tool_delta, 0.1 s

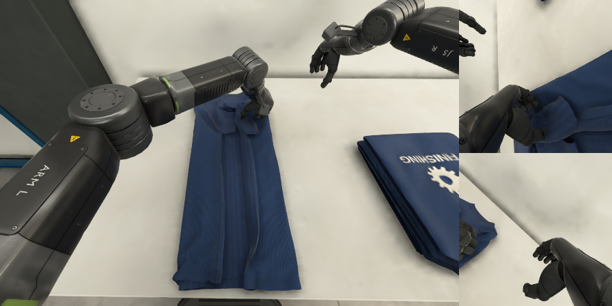R 274 310 543, -2 99 10, -15 -10 98, 57, tips 15 10 124, 21 83 126, 4 83 125, -13 83 122, -28 86 109. L 74 432 500, -34 91 23, -89 -24 -39, 46, tips 15 -16 124, 21 -77 126, 4 -77 126, -12 -79 121, -28 -80 109. Base. Head 0 43. Camera 468, 0 79 62, 100 0 0

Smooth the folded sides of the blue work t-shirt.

R500500500500500500501t500500500m500500500r500501499l500499500 L500501500t500500500i500500500m500500500r500500500l500499500 B500500500
